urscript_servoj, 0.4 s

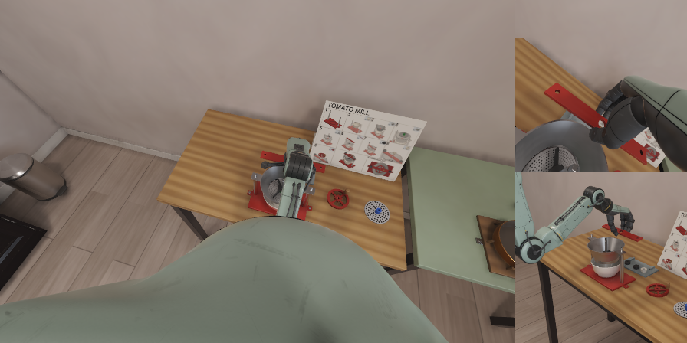R joints 4 1 119 2 -72 -3, 605 -4 222, 19 0 -98, 98 -1 19, 27, tips 20 31 149, 27 77 150, 5 76 150, -17 76 145. Torso joints 776. Camera 96 15 941, 51 11 -85, 22 -98 0
servoj([0.0625, 0.0244, 2.0755, 0.0426, -1.2639, -0.0471])
rq_move(196)
set_thumb([0.020, 0.031, 0.149])
set_index([0.027, 0.077, 0.150])
set_middle([0.005, 0.076, 0.150])
set_ring([-0.017, 0.076, 0.145])
set_torso([0.776])

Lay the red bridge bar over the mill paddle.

servoj([0.0250, 0.0099, 2.2366, 0.0244, -1.5838, -0.0068])
rq_move(229)
set_thumb([0.019, 0.051, 0.144])
set_index([0.027, 0.065, 0.147])
set_middle([0.005, 0.073, 0.148])
set_ring([-0.016, 0.073, 0.145])
